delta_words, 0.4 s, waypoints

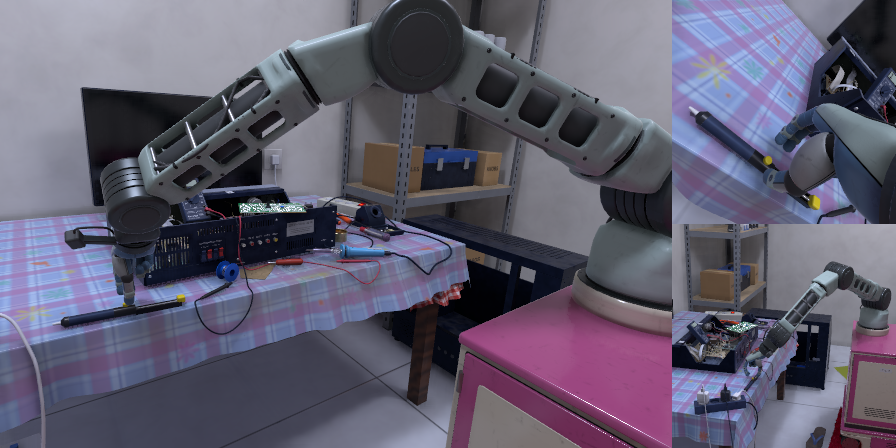R -338 307 629, 0 100 0, -54 0 84, 30, tips 13 19 104, 20 63 105, 5 62 105, -8 34 55, -18 33 50. Camera 347, 1 26 97, 100 -5 0

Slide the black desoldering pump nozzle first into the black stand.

R right 1 down 25 near 2 close 2t500498501i500497500m500498500r500500501l500500500
